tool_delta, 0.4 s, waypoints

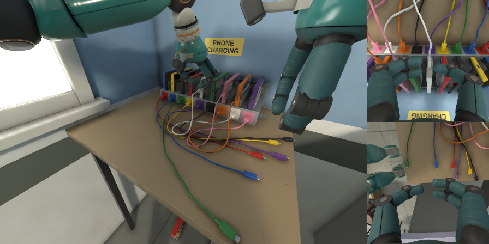R 131 90 146, -1 100 1, 54 0 84, 14, tips 0 -16 129, 12 15 131, -12 15 130. L 47 134 445, 23 92 33, -82 0 58, 20, tips 0 19 129, 12 -18 130, -12 -18 130. Base. Head 29 32. Camera 252, 0 53 85, 100 0 0

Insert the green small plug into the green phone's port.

R518484524500500506499t500500500i500500500m500500500 L521466469520507535502t500501500i500499500m500499500 B500500500
